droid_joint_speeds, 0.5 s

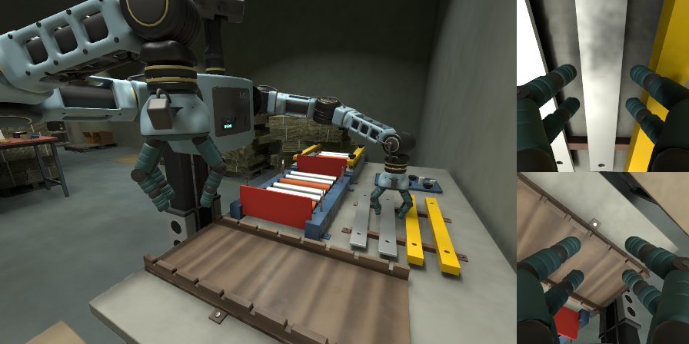R joints 81 101 -64 122 -79 103 -16, 332 -420 260, 0 0 -100, -78 -63 0, 39, tips 19 -28 131, 19 28 131, -19 28 131, -19 -28 131. L joints 82 23 -104 56 -87 72 35, 590 180 33, 0 0 -100, 100 3 0, 48, tips 19 32 131, 19 -32 131, -19 -32 131, -19 32 131. Torso joints 809. Base. Camera 575 -630 379, -49 83 -28, 86 50 -3

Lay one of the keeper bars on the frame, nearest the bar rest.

[0.00, 0.00, 0.00, 0.00, 0.00, 0.00, 0.00, 0.65, 0.000, 0.000, 0.000, 0.000, 0.000, 0.000, 0.000, 0.000, 0.000, 0.000, 0.000, 0.000, -0.04, -0.03, 0.00, -0.06, -0.01, -0.03, -0.02, 0.71, 0.000, -0.017, 0.000, 0.000, 0.013, 0.000, 0.000, 0.013, 0.000, 0.000, -0.016, 0.000, 0.000, 0.000, 0.000, 0.000]
